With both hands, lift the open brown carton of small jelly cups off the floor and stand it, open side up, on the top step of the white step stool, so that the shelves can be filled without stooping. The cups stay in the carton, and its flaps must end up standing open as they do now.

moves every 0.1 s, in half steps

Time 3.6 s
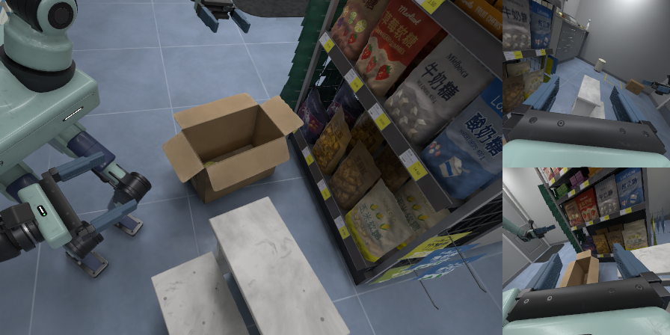C553 R459617324573507568564525428094e387544293 L503611447554507416418478446094e441545469

hold
R500504500 L500504500
R500516500e498516497 L500514500e507514493
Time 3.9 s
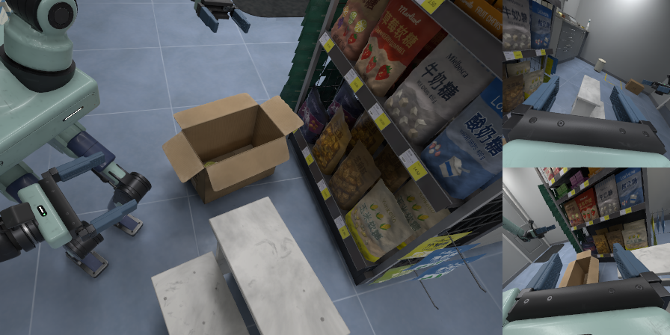C553 R459617324573507568564525428094e387544293 L503611447554507416418478446094e441545469

R500532500e494532495 L500532500e511530488
R500550500e493552493 L500550500e516548484
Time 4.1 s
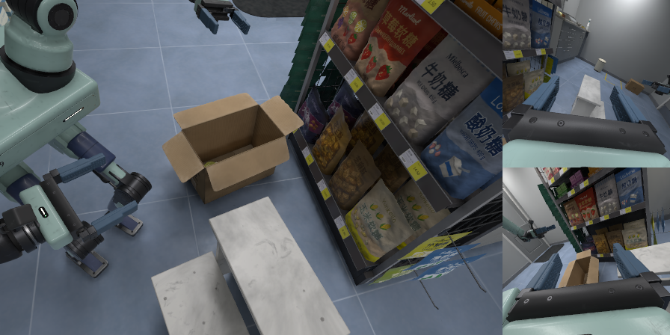C553 R459619324573507568564525428094e387546293 L504613447554507416418478446094e442547468

R500564500e496564491 L500564500e517562486
R500570500e500570490 L500570500e518568488
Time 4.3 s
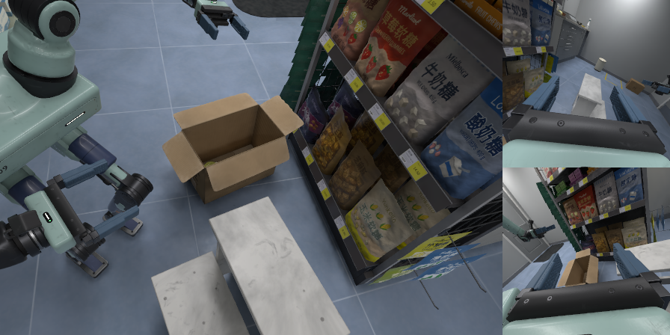C553 R459624324573507568564525428094e387551292 L503618447554507416418478446094e443551467

R502572499e502570492 L502572499e517568489
R502566499e501566494 L502566499e515566487
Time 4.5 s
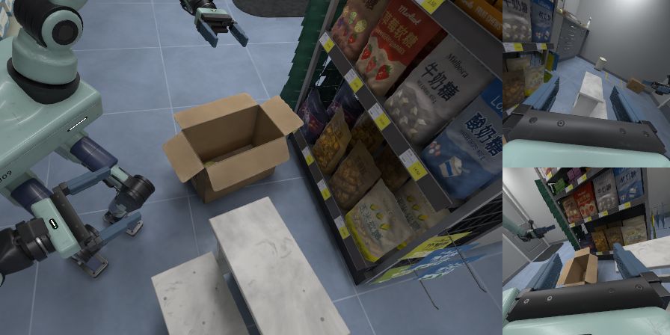C553 R459630324573507568564525428094e387557291 L504623447554507416419478446094e445557466

R502560499e499562496 L502560499e513562487
R500556500e498558497 L502558499e512558485
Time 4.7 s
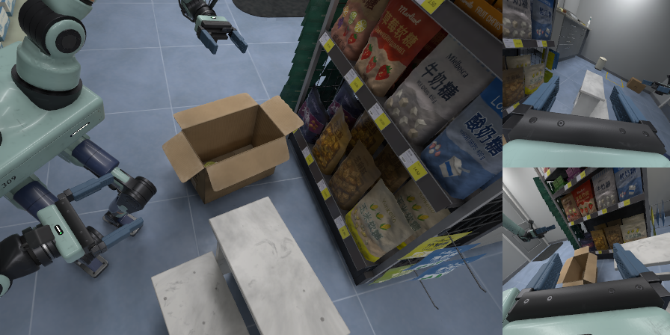C553 R459635324573507568564525428094e387562291 L504628447554507416419478446094e446562465

R500558500e499556496 L502558499e512558485
R500554500e499554498 L500554500e512558485
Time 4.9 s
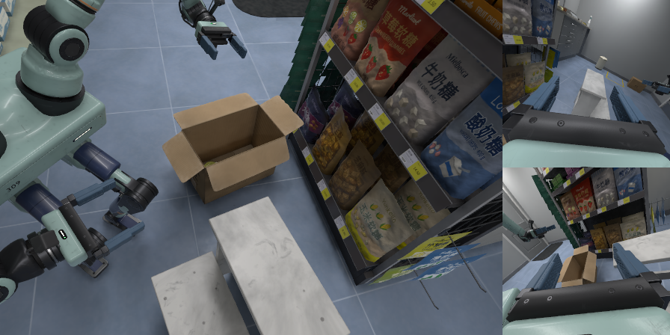C553 R459639324573507568564525428094e387566291 L504633447554507416418478446094e447566464

R500554500e501554497 L500554500e513558484
R500552500e501552497 L500552500e513556484
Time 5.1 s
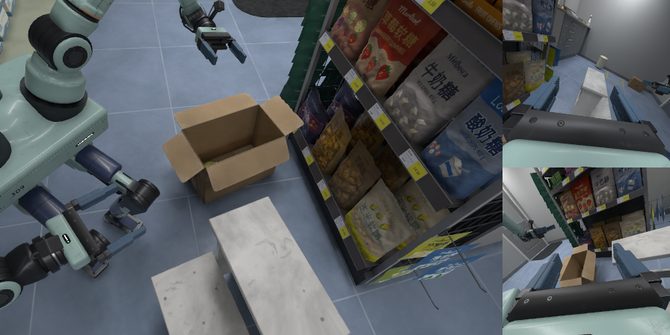C553 R459643324573507568564525427094e387570291 L504637447554507416418478446094e448571463

R500550500e501550497 L500550500e513554484
R498542501e497542499 L500542500e510546483
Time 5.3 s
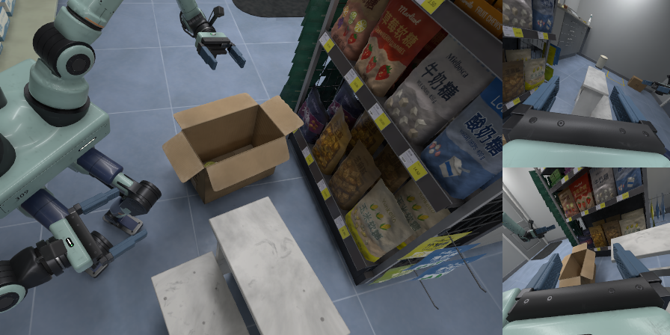C553 R459647324573507568564525428094e387574290 L504641447554507416418478446094e449575462

R498528501e496528501 L498528501e508532487
hold
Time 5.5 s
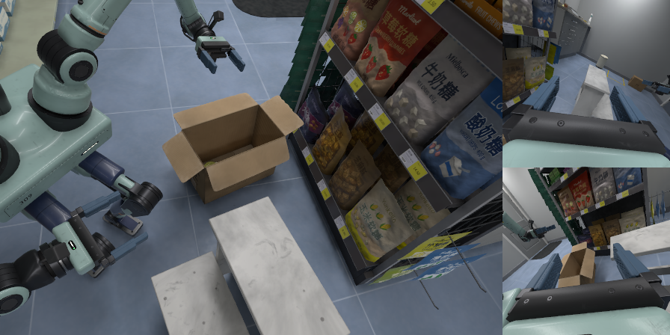C553 R459650324573507568564525428094e387577290 L504644447554507416418478446094e450578461

hold
hold
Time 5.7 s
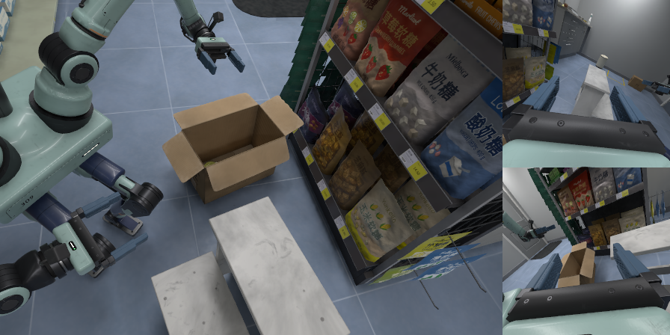C553 R459651324573507568564525427094e386578290 L504645447554507416418478446094e450579460

hold
L504520495505500504460
L507542488510502508460
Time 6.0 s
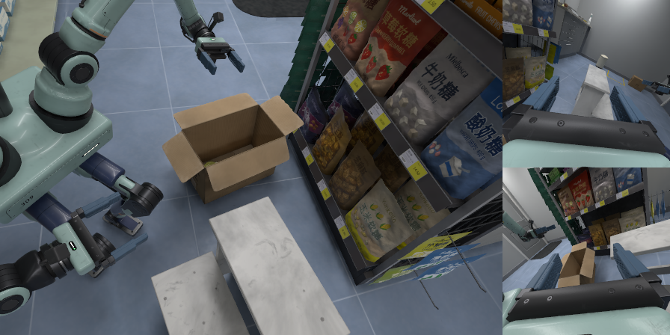C553 R459651324573507568564525428094e387578290 L504645447554507416419478446088e450579460

L511570480519504514460
L512590475524504518460
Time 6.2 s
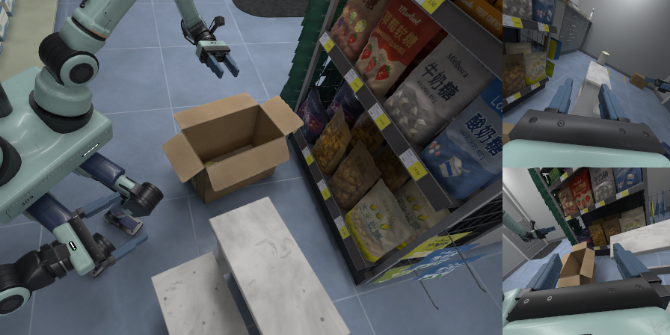C553 R459651324573507568564525428094e387578290 L504649446553512416419478446048e451580460

L512608472529506521460
L511622470534506525481
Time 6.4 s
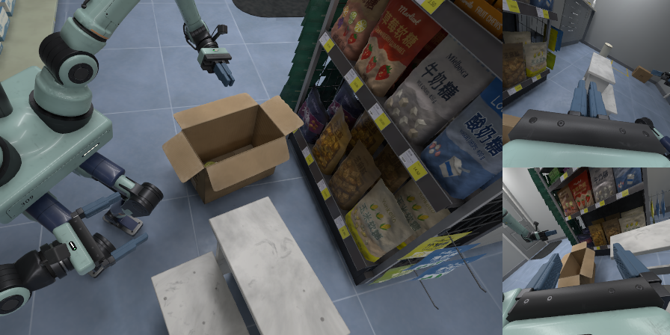C553 R459651324573507568564525428094e387578290 L505655444551518416419477446007e453582460

L509628470536506528500
L504630471539506529500
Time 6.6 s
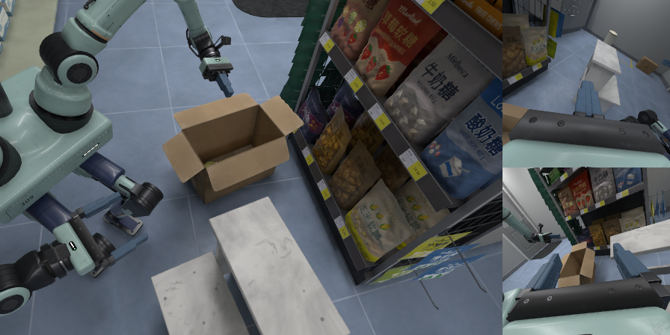C553 R459651324573507568564525428094e387578290 L506664442548528417420477445000e455584460

L498626472539506529500
L493622476540506531500
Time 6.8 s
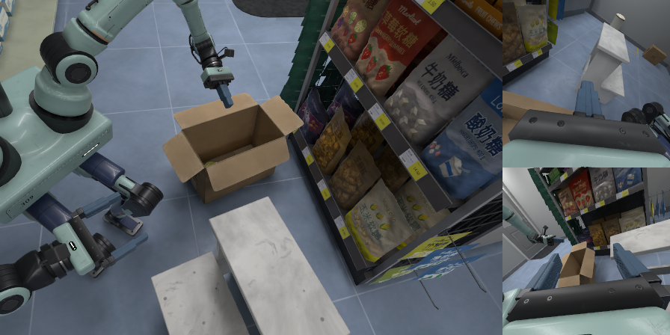C553 R459651324573507568564525428094e387578290 L506677439543543421421476444000e458586459

L489614481540506531500
L484608484542506530500
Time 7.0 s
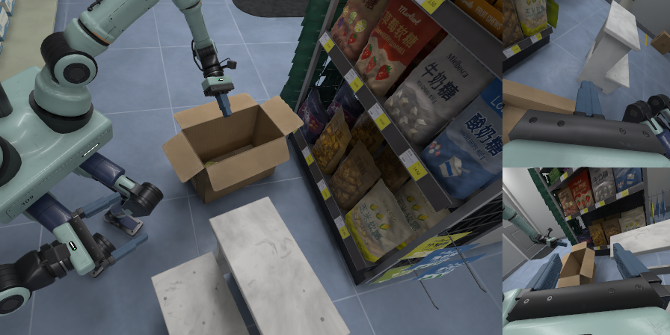C553 R459651324573507568564525428094e387578290 L506686437538555425422475443000e460587457

L479604487541506528500
L476600490541506528500
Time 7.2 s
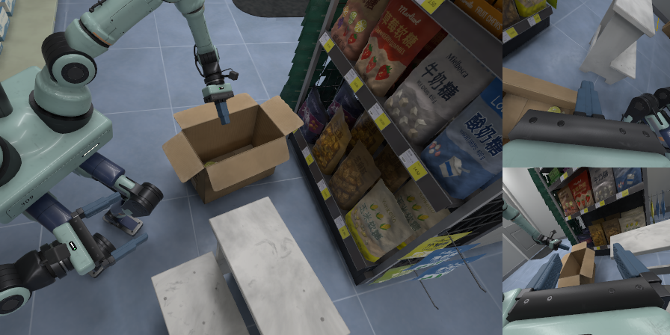C553 R459651324573507568564525428094e387578290 L504694436532565431423476441000e462589455

L471600493539506529500
L467600494540506531500
